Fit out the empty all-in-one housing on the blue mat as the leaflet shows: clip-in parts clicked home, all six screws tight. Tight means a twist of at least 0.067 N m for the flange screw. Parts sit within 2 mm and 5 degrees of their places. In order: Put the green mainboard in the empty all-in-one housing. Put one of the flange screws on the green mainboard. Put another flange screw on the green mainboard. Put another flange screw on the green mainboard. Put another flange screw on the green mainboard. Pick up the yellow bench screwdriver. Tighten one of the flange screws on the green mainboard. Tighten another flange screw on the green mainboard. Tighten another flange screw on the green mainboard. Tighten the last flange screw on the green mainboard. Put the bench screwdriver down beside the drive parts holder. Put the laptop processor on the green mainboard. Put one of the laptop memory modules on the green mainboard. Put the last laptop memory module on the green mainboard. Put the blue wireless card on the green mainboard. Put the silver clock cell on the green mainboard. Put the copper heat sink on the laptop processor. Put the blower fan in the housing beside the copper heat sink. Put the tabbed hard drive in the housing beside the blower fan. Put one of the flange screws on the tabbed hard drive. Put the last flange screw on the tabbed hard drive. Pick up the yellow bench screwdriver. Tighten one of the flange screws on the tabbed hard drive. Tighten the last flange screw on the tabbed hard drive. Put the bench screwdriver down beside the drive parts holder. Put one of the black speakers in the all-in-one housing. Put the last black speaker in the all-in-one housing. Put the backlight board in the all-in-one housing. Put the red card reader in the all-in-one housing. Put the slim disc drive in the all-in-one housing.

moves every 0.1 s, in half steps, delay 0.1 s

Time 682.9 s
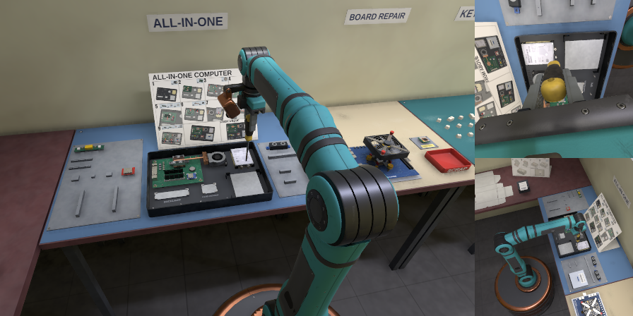C541 R515649466500600500547500412031

R507502501500388500500
R506502500500408500500
R504502500500424500500
R504500498500444500500
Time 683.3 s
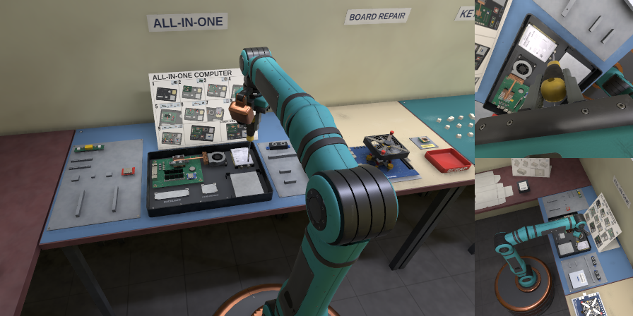C541 R516650467500600500590500457031

R501500497500460500500
hold
hold
R502498498500496500500
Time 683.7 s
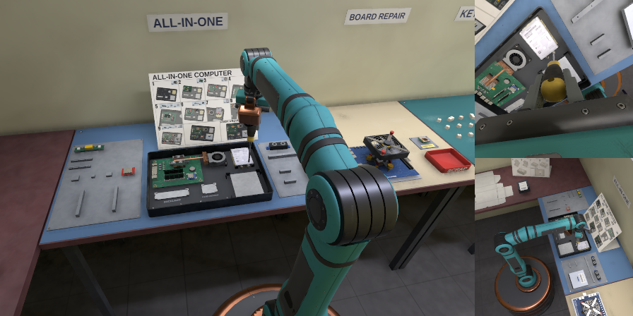C541 R516650467500600500598500482031

hold
hold
hold
R500504498
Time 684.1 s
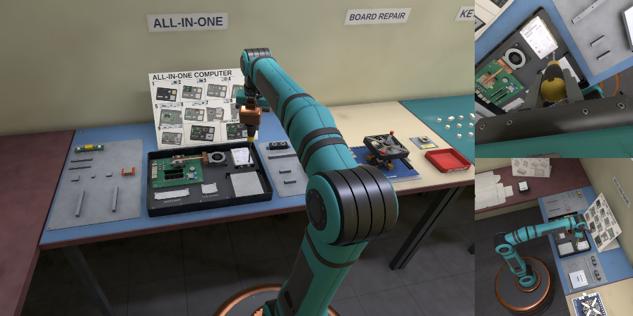C541 R516650467500600500599500484031

R500510498
R500514498
R502514498500506500500
R502514498500544500500
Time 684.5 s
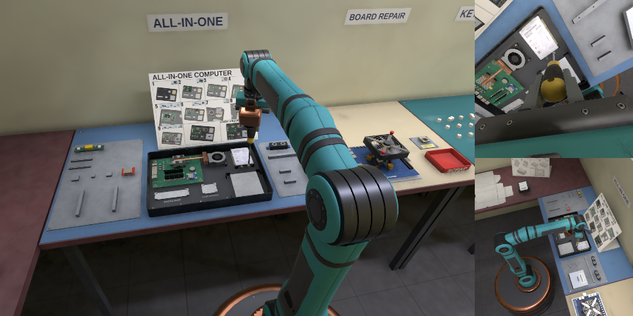C541 R516652467500600500599500484031

R503512495500588500500
R505506495500624500500
R506504494500640500500
R505504493500646500500
